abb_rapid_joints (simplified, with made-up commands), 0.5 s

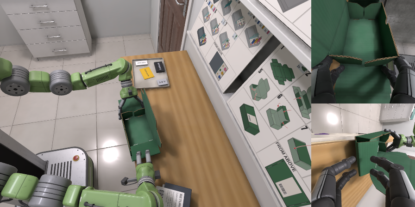R joints 19 28 32 42 103 -135 -46, 623 -181 89, 10 77 -63, -7 64 77, 34, tips 19 -25 147, 18 25 146, -18 25 147, -18 -25 146. L joints 9 16 39 44 87 -121 45, 607 99 29, 8 -70 -71, -99 -10 -1, 126, tips 20 74 146, 18 -75 146, -18 -56 147, -18 57 146. Torso joints 599. Base. Camera 585 -443 862, 15 57 -81, 98 -20 4
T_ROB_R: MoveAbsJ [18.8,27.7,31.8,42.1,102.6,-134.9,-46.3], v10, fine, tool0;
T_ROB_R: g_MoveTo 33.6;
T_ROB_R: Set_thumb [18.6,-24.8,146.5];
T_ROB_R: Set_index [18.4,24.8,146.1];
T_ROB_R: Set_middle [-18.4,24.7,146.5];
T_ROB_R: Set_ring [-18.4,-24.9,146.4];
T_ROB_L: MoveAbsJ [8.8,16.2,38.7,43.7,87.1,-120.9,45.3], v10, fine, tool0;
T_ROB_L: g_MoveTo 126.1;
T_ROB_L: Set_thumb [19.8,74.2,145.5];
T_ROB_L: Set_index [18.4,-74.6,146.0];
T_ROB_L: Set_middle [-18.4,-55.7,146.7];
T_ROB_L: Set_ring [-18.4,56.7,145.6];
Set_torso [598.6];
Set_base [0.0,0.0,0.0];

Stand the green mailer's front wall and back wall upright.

T_ROB_R: MoveAbsJ [18.6,28.6,31.0,41.7,102.0,-134.2,-46.9], v10, fine, tool0;
T_ROB_R: g_MoveTo 33.7;
T_ROB_R: Set_thumb [18.6,-24.7,146.7];
T_ROB_R: Set_index [18.4,25.1,146.2];
T_ROB_R: Set_middle [-18.4,25.2,146.9];
T_ROB_R: Set_ring [-18.4,-25.6,147.1];
T_ROB_L: MoveAbsJ [8.6,16.6,37.5,43.4,86.3,-120.0,44.1], v20, fine, tool0;
T_ROB_L: g_MoveTo 120.9;
T_ROB_L: Set_thumb [17.0,70.6,149.7];
T_ROB_L: Set_index [18.4,-71.7,145.9];
T_ROB_L: Set_middle [-18.4,-55.1,145.9];
T_ROB_L: Set_ring [-18.4,54.6,148.0];
Set_base [0.0,-0.1,0.0];
